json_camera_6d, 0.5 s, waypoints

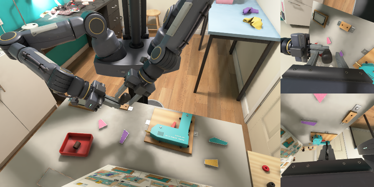R -94 45 649, 79 40 46, -6 -70 71, 5. L -61 20 629, -62 61 49, 78 42 47, 56. Base. Camera 616, -2 -72 -70
{"right": {"position": [-0.094, 0.045, 0.649], "rotation": [-0.608, 0.591, 0.530, -0.056, -0.697, 0.715], "gripper": 0.005}, "left": {"position": [-0.061, 0.020, 0.629], "rotation": [-0.078, -0.676, 0.733, 0.780, 0.417, 0.467], "gripper": 0.056}, "base": [0.000, 0.000, 0.000]}

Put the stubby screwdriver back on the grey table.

{"right": {"position": [-0.098, 0.048, 0.648], "rotation": [-0.616, 0.572, 0.542, -0.039, -0.709, 0.704], "gripper": 0.000}, "left": {"position": [-0.028, -0.008, 0.605], "rotation": [-0.078, -0.676, 0.733, 0.780, 0.417, 0.467], "gripper": 0.056}, "base": [0.000, 0.000, 0.000]}
